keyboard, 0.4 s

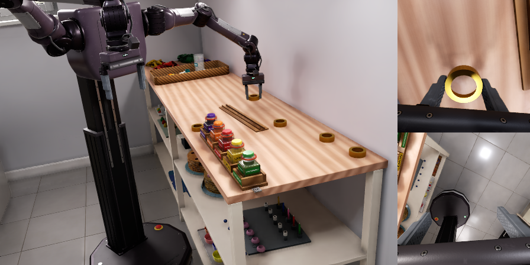R -245 279 1113, 0 100 0, -71 0 -71, 110. L 235 591 1958, 0 100 0, -100 0 2, 57. Base. Camera 639, -4 36 93, 100 10 0

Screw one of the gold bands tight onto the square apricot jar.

R> a1 L> a35 r27 s85 q6 x10
